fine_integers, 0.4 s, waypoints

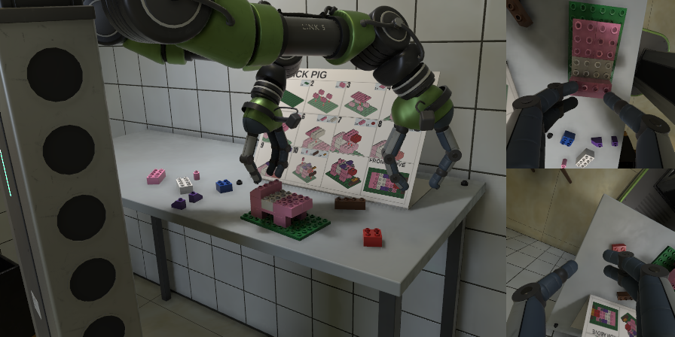R 366 -297 873, 1 0 -100, -70 71 -1, 33, tips 0 -26 146, 12 24 147, -12 24 147. L 280 -5 838, 1 0 -100, -99 -15 -1, 32, tips 0 26 146, 12 -24 147, -12 -24 147. Base. Camera -265 -711 1138, 56 77 -31, 80 -60 -6
36572,-29689,87313,-11890,29041,-99,3283,0,-2562,14599,1151,2426,14678,-1152,2435,14687,27973,-476,83754,-23772,20408,-113,3243,0,2556,14553,1151,-2415,14683,-1152,-2378,14672,0,0,0

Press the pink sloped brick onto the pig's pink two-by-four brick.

36543,-29683,87301,-11886,29033,-119,3305,0,-2564,14587,1152,2438,14672,-1151,2453,14656,28039,-467,82963,-23771,20402,-139,3271,0,2563,14547,1151,-2375,14674,-1151,-2366,14678,17,-12,-3
